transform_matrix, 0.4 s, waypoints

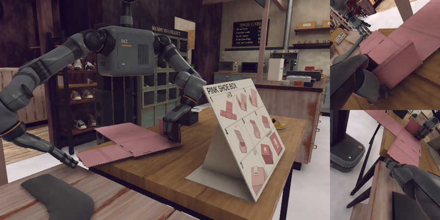R 403 -557 791, -1 -10 -100, 13 99 -10, 27, tips 58 103 74, 33 140 101, 6 153 102, -22 141 101. L 509 -86 830, 1 6 -100, 23 97 6, 7, tips 16 -35 124, 25 -59 125, 6 -57 125, -13 -56 121. Base. Camera 1129 -695 1119, -72 66 -20, 67 74 1
right matrix: -0.991 0.133 -0.010 0.403 0.134 0.986 -0.096 -0.557 -0.003 -0.097 -0.995 0.791; gripper: 0.027; thumb: 0.058 0.103 0.074; index: 0.033 0.140 0.101; middle: 0.006 0.153 0.102; ring: -0.022 0.141 0.101
left matrix: -0.973 0.231 0.005 0.509 0.231 0.971 0.060 -0.086 0.009 0.060 -0.998 0.830; gripper: 0.007; thumb: 0.016 -0.035 0.124; index: 0.025 -0.059 0.125; middle: 0.006 -0.057 0.125; ring: -0.013 -0.056 0.121
base: 0.000 0.000 0.000

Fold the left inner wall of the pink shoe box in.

right index: 0.033 0.142 0.097; ring: -0.022 0.145 0.096
left matrix: -0.986 0.164 -0.006 0.505 0.163 0.986 0.044 -0.089 0.013 0.043 -0.999 0.875; gripper: 0.028; thumb: 0.016 -0.022 0.123; index: 0.026 -0.071 0.125; middle: 0.006 -0.071 0.125; ring: -0.015 -0.067 0.121
